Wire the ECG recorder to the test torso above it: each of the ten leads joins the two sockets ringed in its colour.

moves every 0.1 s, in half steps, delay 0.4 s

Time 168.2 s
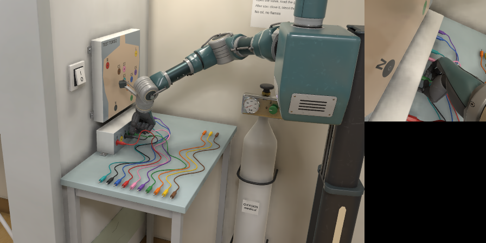C521 R460657619459590484539533586000t514537605i518557609m506545562r490543556l478541551e541572624

R501500496t499499500i499502500
Rt500498500i500502500
Rt500495500i499506499m500499502r500499501l500499501
Rt502492501i499508499m500499506r500499502l501498503
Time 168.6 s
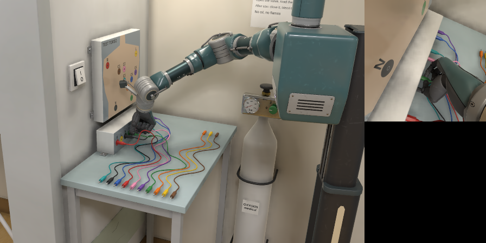C521 R461657619459590484538532586001t514536606i519558609m506545562r490543556l478541551e542572624

Rt503495500i499505499m500498507r500498506l500498505
Rt503499500i500501499m500499507r500499504
R503496500i500499500m500500506r500497504
R506492500r500498504l501500502
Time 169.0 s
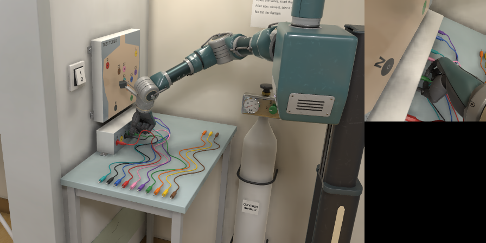C521 R461658618459590484538532587006t514532606i518562608m506544564r490543556l478541552e542572624

R510484502
R516476502l501500502
R521470502500502500500r500501501l500500502
R523476500501508499500m500500501r500501501
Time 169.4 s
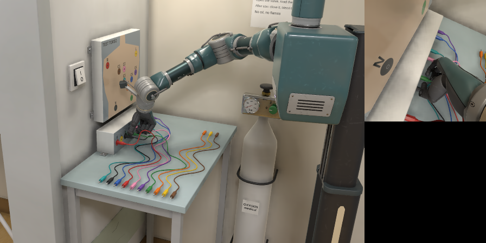C521 R461657619459590484538532587010t517529606i517565608m506543573r490540562l478539556e542572624

R524484496503514497500r500501501
R531488495503522497500
R542486498504530496500
R554486501504534493500e513488507
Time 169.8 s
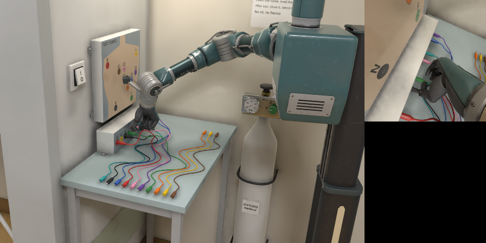C521 R464653619459590485539532586009t517529606i517565608m506543574r490540565l479539559e545569626

R561488505504536493500t500497501i500503500
R565488509504538493500t499491501i499508500
R568490512504538493500t498487502i498513500
R566490516506538494500t497484508i498516508
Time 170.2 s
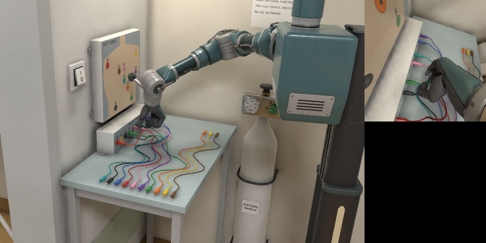C521 R471650619460591494554529579009t517529606i517565608m506543574r490540566l479539559e547569627

R565490518506538494500t498485514i498517517
R566492519504538493500t500488514
R566494522504538493500
R568494526504540493500
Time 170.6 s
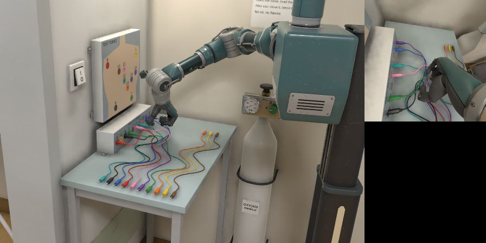C521 R485648622464593507575524562026t516519608i516576609m506543574r490540566l479539559e551567629

R566494528504540493500i501499500
R563494528504538493500
R562496532507538493500
R559498535506538494500
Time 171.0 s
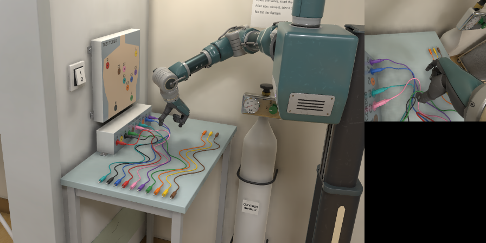C521 R499647627472594520590519540047t515504624i514590625m506543574r490540566l479539559e557566632

R556500537504538493500
R546500536504534493500
R538502533503530494500
R528502529504524496500
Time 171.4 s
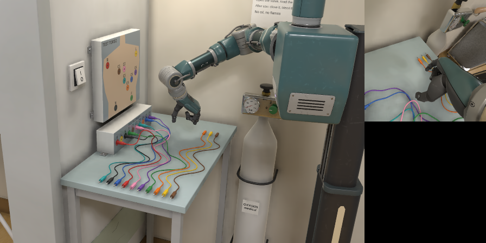C521 R512646634483594530598513514047t515504624i515589625m506543574r490540566l479539559e563564633

R520502523503518497500
R510502516501512499500
R506500511501508499500
hold
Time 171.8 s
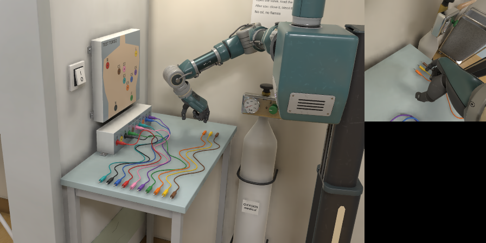C521 R522646642494594535599509491047t515504624i515589625m506543574r490540566l479539559e568564634

R501500499
hold
hold
R501498499
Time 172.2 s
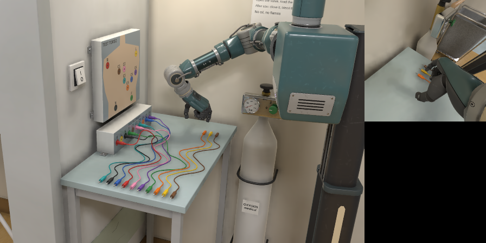C521 R524647646498593536598508483047t515504624i515589625m506543574r490540566l479539559e569564634

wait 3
R503506497500502500500
R503514497
R501524499500504500500
R501530499499504501500
R501536499499504501500
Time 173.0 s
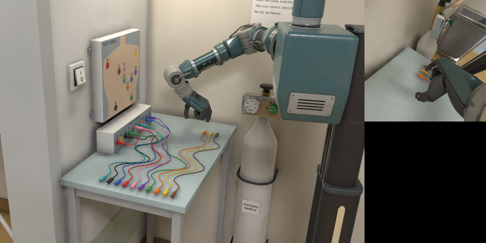C521 R524647646498593536598508483047t515504624i515589625m506543574r490540566l479539559e568564634

R501538496500504500500
R503532497
R501522499e486502497
R501512499e490498498
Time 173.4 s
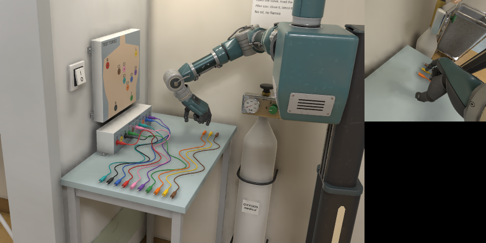C521 R524651646499593536598508481047t515504624i515589625m506543574r490540566l479539559e567565634

R500506497e496502499
hold
hold
hold
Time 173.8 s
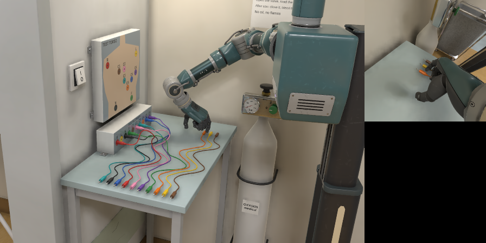C521 R524658646500593536597508479047t515504624i515589625m506543574r490540566l479539559e564568633

Rt500502495i500497495
R501500499t500508500i500492500m500500499
Rt500499500i500499497m500501500
Rt500503498i500499500
R501502499t500506497i500496499m500500499r500500499l500500499
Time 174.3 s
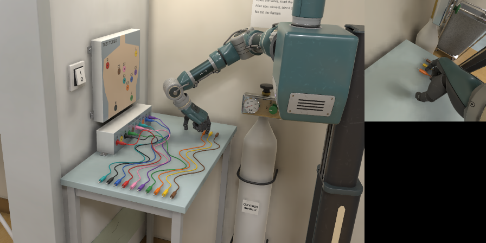C521 R524659646500593536597508479047t515504624i515589625m506543574r490540566l479539559e563568633

R501506501i500495500m500500498r500500498
R501508501t500503499i500497500m500500497r500500498l500500498
R500512503499500499500r500500498
R500516503499500496500
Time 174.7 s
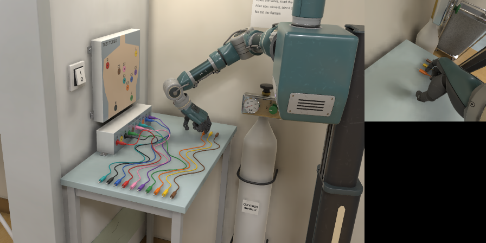C521 R524660646500593536597508479042t516507623i515585622m506544574r490540566l479539559e563568633

R500516503500500494500t500501500i500499500
R501516501499500496500t500502500i500498500m500500499l501501499
R500518503499500496500t500503499i500497500r500501499
R501518504499500496500t500503499i500496500m500500499
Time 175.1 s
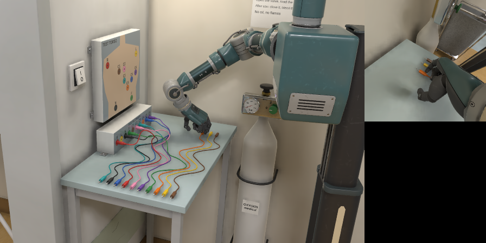C521 R524661647501593536597507479034t515514620i515581622m506544571r490540564l478539557e562569632

R500518503500500497500t500503499i500495500
Rt500503500
R501518504500498500500t500503500i501493501
Rt501517487i503478484m500500499r500500499l500500499
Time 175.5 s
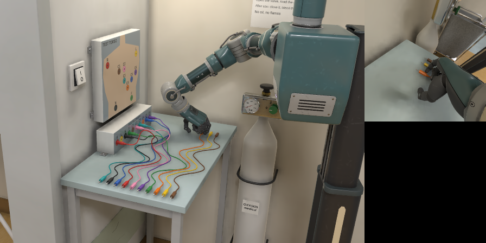C521 R524662647506594535598502478031t515516620i516580621m506544570r490541563l479540556e559571631

R501516501t501520482i504476481m500500498
Ri503485485m500500497r499500498l500500498
Rt499498499i499501501m500501503r499500503l500500503
R503494494t498491502i498507504m500500506r500501503
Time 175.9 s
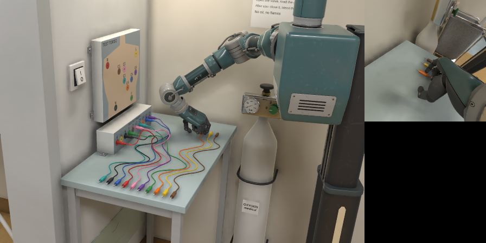C521 R524663647509594534598499478027t517519619i516580620m506544570r490541562l479540556e558572630

Rt499488504i498509503m500500502r500501503l500500503
Rt500494501i499506501m500500502r500500502
Ri500502500m500500502l500499501
R501500496t501501499r500499501
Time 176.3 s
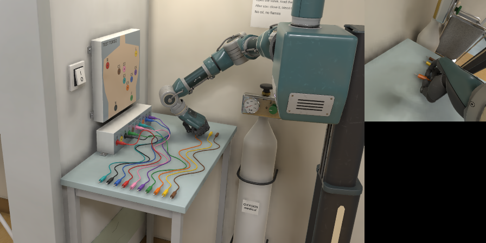C521 R524665648508594534598499479001t518536604i519560605m507544568r490541561l479540555e557573630

R501502493r500499501
R500504494
R500506497
R501506499
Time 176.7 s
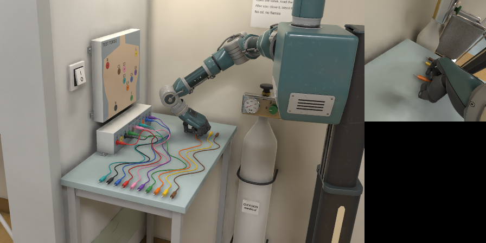C521 R524665648508594534598499479015t517526607i517568608m507544573r490541565l478540559e558572630

R503506497
R501498499i500499500
hold
R501498499
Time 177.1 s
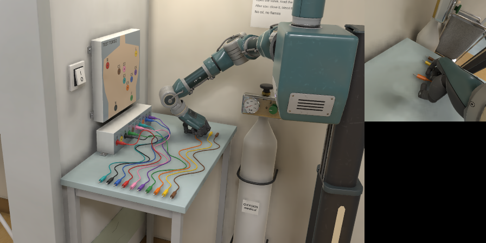C521 R524666647508594534598499479014t517526606i517568608m507544574r490540566l478539559e557573630

hold
hold
hold
Rt500505500i501495500
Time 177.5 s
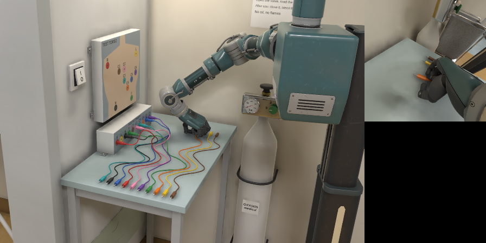C521 R524666647508594534598499479014t518526606i517567608m507544574r490540566l478539559e557573630

hold
Ri500495500
Rt500502500i500495500
Ri500495500
Rt500502500i501495500
Rt500503500i501495500
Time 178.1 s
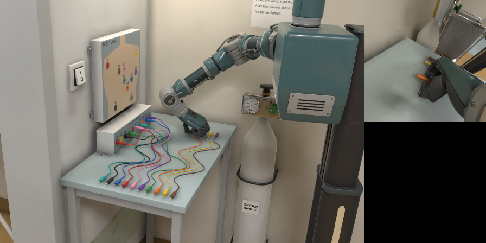C521 R524666647508594534598499479008t518530606i518563608m507544574r490540566l478539559e557573630

Rt500504500i500497500
Rt501504498i501495497m500500499r500500499
Rt501510494i502490493m500500497r500500497l501500497
Rt501514491i503486490
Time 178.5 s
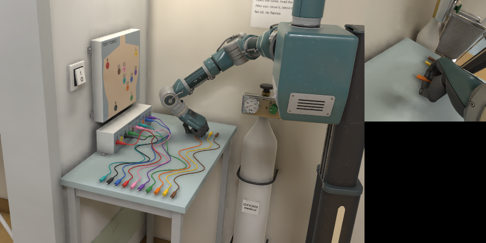C521 R524666647508594534598499479003t518532606i518557608m507544574r490540566l478539559e557573630

Rm500500497r500500497
Rt502515492i503485491m500500497r500500497l501501498
Rt502514493m500500497l501501498
Rm500500497r500500497l500501498
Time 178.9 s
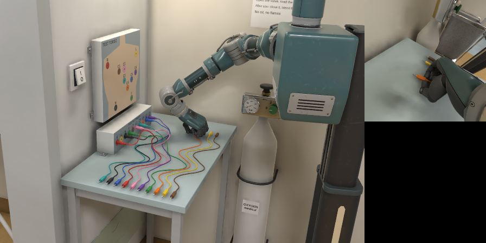C521 R524666647508594534598499479000t518534606i519555608m507544573r490540565l478539558e557573630

Rm500500497l500500498
Rm500500497r500501497l500500498
hold
Rt502515492m500500497r500501498l500501498
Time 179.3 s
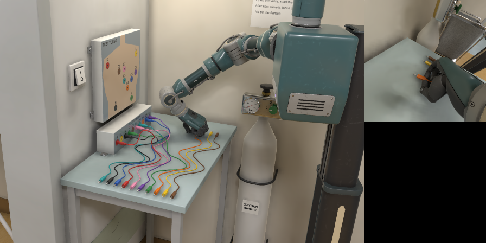C521 R524666647508594534598499479000t518535606i519555608m507544569r490540562l479540555e557573630

R501496499
R501492499
R500480497500496500500m500501499r499501499l500501499
R500468497501490501500
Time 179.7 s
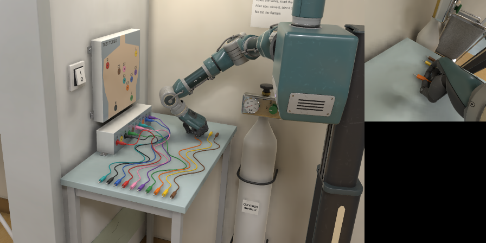C521 R524666647508594534598499479000t518535606i519555608m507544565r490541558l479540553e557573630

R496458496501482501500
R492454494500474500500r500501499
R484456496499468501500
R480462494499464501500
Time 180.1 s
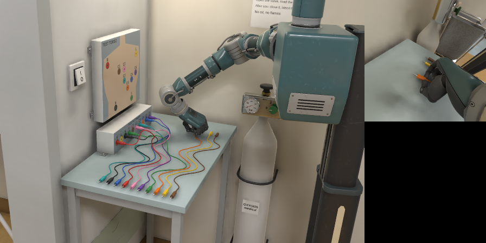C521 R524663647507594534598500481000t518535606i519555608m507545563r490542557l478542551e558572630

R477468494501464501500
R475474494501462501500
R472480494500462500500
R472484494500462500500
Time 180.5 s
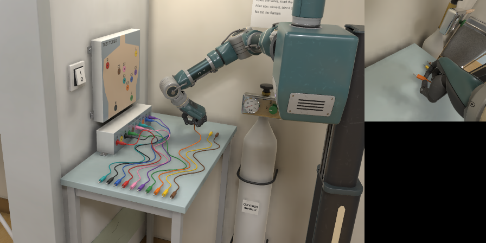C521 R521655647499594534600501500000t518535606i519555608m507545563r490543556l478542551e561568632

R472486494501462501500
R472488494500462503500
R472492494500462503500
R469494494501462501500
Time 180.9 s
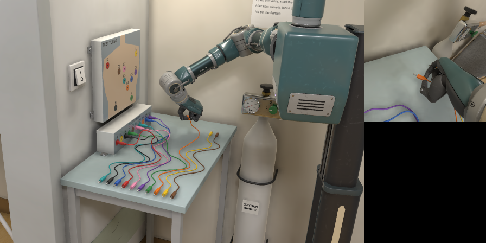C521 R515650646490594533596500527000t518535606i519555608m507545563r490543556l478542551e563566633

R468496495501464501500
R466498494499462501500
R468500495499462501500
R466502497501462501500
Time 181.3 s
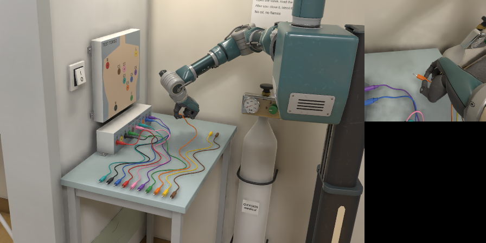C521 R508648645481594529585502552000t518535606i519555608m507545563r490543556l478542551e563565633

R463506497501462501500
R462512495500462503500
R462516495500464503500
R462520498500468503500
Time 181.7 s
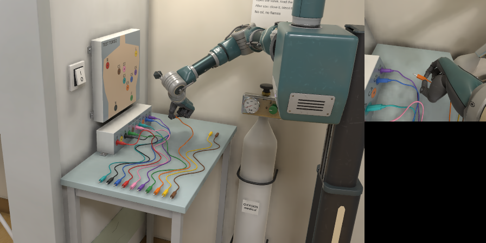C521 R501648644474594522568502573000t518535606i519555608m507545563r490543556l478542551e564564633

R465524501500474500500e482504496
R469526502500482500500
R475522503500488500500
R484518501
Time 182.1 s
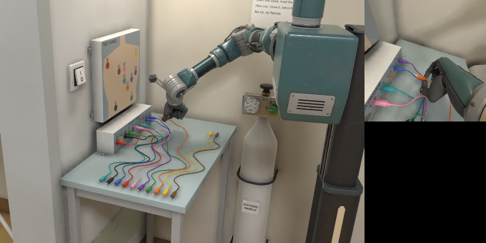C521 R492651644468594515547502588000t518535606i519555608m507545563r490543556l478542551e563565633

R493512501501498501500
R497506500
R499502499
hold
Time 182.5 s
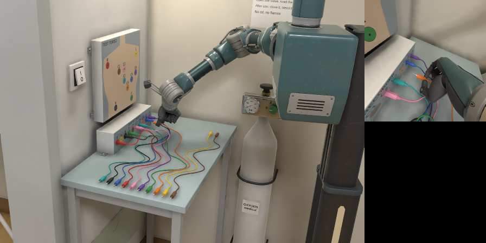C521 R485657645467594510536502593000t518535606i519555608m507545563r490543556l478542551e559566632

hold
hold
R496496501496498493500
R490492504494498486500
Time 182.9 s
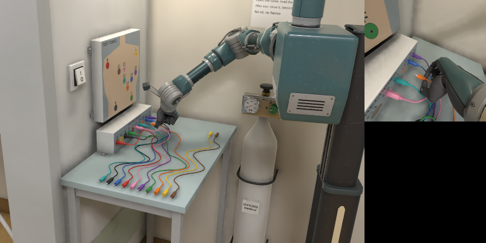C521 R484658645466593511535502593000t518535606i519555608m507545563r490543556l478542551e558567631

R483490505495498483500
R483490505495498483500
R483490505493498484500
R486490506493498484500
R487494504
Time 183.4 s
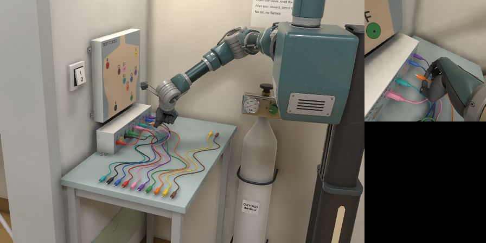C521 R484658646471595508535503594000t518535606i519555608m507545563r490543556l478542551e556567631

R490498501
R493500501t502514493i503486492
R496498501t501509496i502490495
R497496500t501507497i502492496
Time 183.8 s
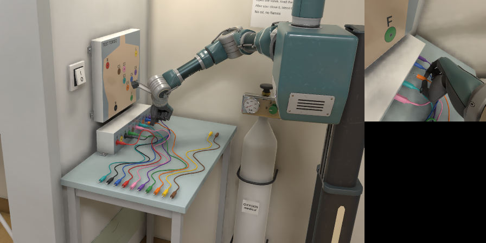C521 R480656647482598503534503594000t518535606i519555608m507545563r490543556l478542551e551567629

R497494497
hold
R497496497
Rt501509495i501490494
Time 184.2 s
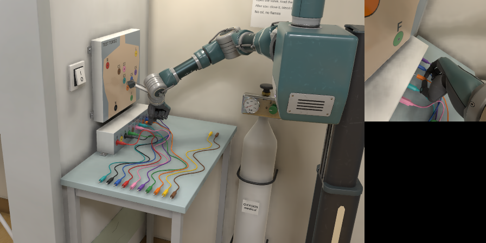C521 R478656648483599503534503594000t518535606i519555608m507545563r490543556l478542551e549567629

R496498499t501511494i501489492
R494500500t501512494i499487491
R492502500t501514493i499485489
Rt503512494i502487492
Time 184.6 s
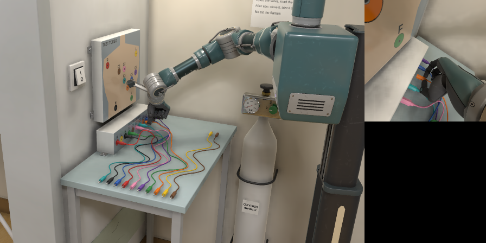C521 R478656648483599503534503594001t518535606i520555609m507545563r490543556l478542551e549567629

Rt504513493i502486490
R496500499t504515492i503485490
Ri503484489
R496498499500500500500t504516492
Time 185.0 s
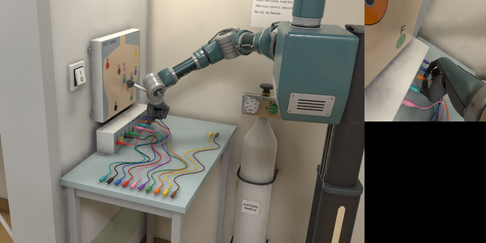C521 R477656648483599503534503594000t516535606i520555609m507545563r490543556l478542551e548568628

hold
hold
R499502499503500506500
R500504497506502511500
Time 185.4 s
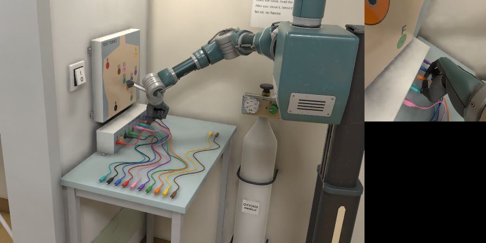C521 R477656648483599503534503594000t516535606i519555609m507545563r490543556l478542551e548568628

R500506497508502514500
R497506497507502513500
R494506497504502510500
R494504500
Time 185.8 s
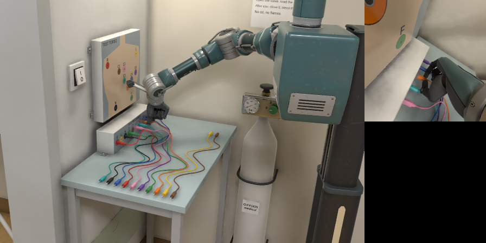C521 R477656648481598504535503594000t516535606i519555609m507545563r490543556l478542551e548568628

hold
R494504500
hold
hold
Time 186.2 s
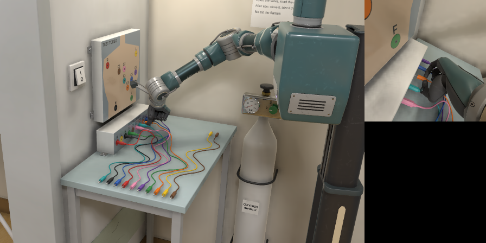C521 R477657648474596509536501593000t516535606i519555609m507545563r490543556l478542551e550568629

hold
hold
hold
hold
R493502501t505518490i504482487
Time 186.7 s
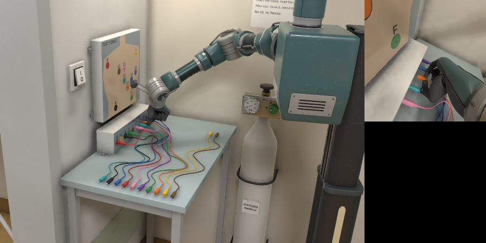C521 R477657648474596509536501593000t516535606i519555609m507545563r490543556l478542551e550569628

R490500501t505521487i504480484
hold
hold
R499500501t505520488i504481486
R504498499499500499500t504515492i503486490
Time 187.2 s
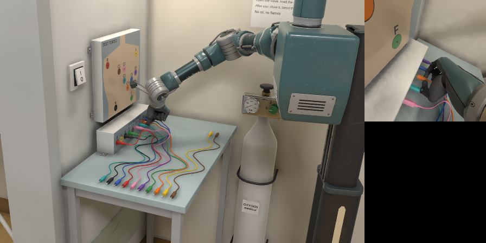C521 R476657648474596509536501593000t517535606i519555609m507545563r490543556l478542551e549569628

Rt501505498i501495497
R504498499t499500500i500501500
Rt500499500
Rt500498500i500502500
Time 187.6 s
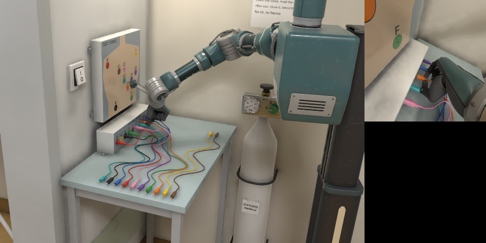C521 R476657648474596509536501593000t517535606i519555609m507545563r490543556l478542551e549569628

Rt500497500i499502499
Rt500495499i499506499m500499502r500499501l500499501
Rt501496500i499508500m500499505r500497503
Rt501499500i499508500m500500506r500498506l501498505
Rt501503501i499506501m500500506l501499504
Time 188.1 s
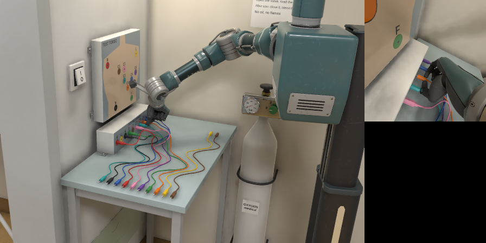C521 R476657648475596509536501593002t516533607i519556609m507545563r490543556l478542551e549568629

R504502499499502501500t500503500m499500506r500500503l501499506
R510502493494512508500m499499505r500500502
R518504490489526514500r500500502l501499503
R516504490486532517500r500500502l500500502
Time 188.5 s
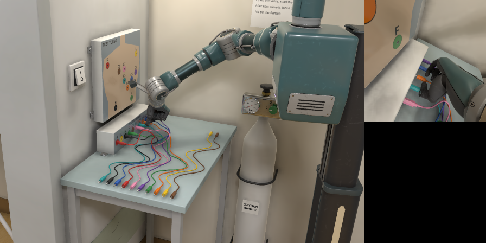C521 R476656648475596509536501593010t517529606i518563607m507544567r490540559l478540553e550568629

R507500493484532518500i500499501r500500502l500500501
R500500497489524514500r500500502
R497502500494514508500i500498500
R499504499i500498500
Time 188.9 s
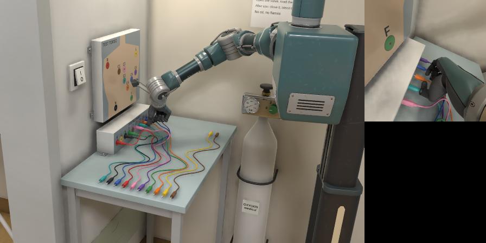C521 R478657648470595508544507590008t517532606i518565608m506543574r490540563l479539558e551568629

hold
Ri500498499
Rt500502500i500496499
Rt500504500i500494500
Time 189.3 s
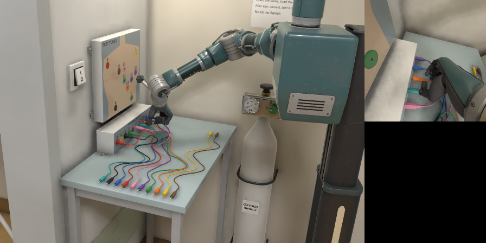C521 R478657647462592506558518580007t517532606i518564608m506543574r490540566l479539559e553569630

Ri501495500
Rt501498500i501495500
Ri501494500
hold
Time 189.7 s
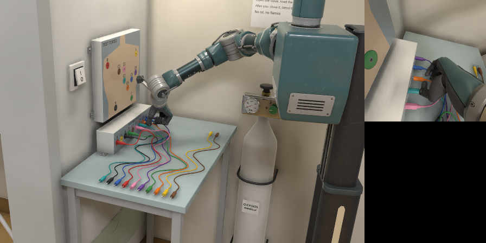C521 R478658647462592506558518580006t517532606i518562608m506543574r490540566l479539559e552569629

Rt500499500i501494499
Ri501494499
Ri501494498
Ri501494498
